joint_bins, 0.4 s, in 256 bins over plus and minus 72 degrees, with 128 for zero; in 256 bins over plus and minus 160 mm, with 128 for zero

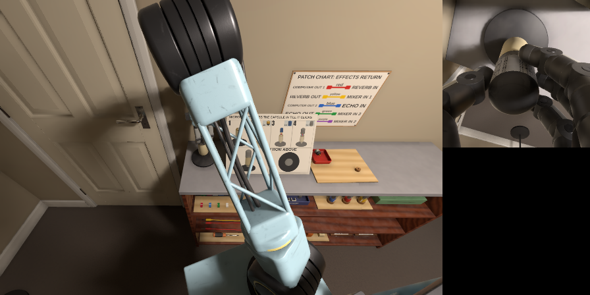R joints -30 28 -35 106 21 51 165, 685 32 1000, 1 0 -100, -100 -1 -1, 46, tips 0 -37 176, 30 11 178, 0 32 178, -30 13 178. Torso joints 470. Camera 16 176 1623, 65 -24 -72, -34 -94 0

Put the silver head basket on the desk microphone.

129 129 128 127 128 129 127 73 128 119 130 128 130 128 128 133 129 128 134 130 128
